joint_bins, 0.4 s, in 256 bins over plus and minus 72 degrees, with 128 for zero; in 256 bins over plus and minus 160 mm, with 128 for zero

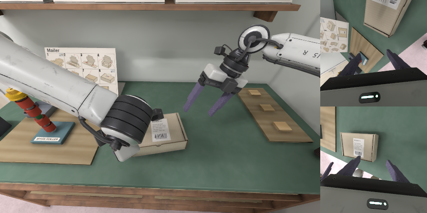R joints 97 48 -92 95 -70 80 43, 484 -162 191, -2 34 -94, 6 -94 -34, 100. L joints 117 16 -113 128 -95 96 54, 387 153 182, 43 44 -79, -66 -45 -60, 99. Torso joints 362. Base. Camera 152 -3 535, 72 -3 -69, -3 -100 0

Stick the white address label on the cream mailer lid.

128 128 128 128 128 128 128 199 130 134 128 131 129 128 129 198 128 128 128 128
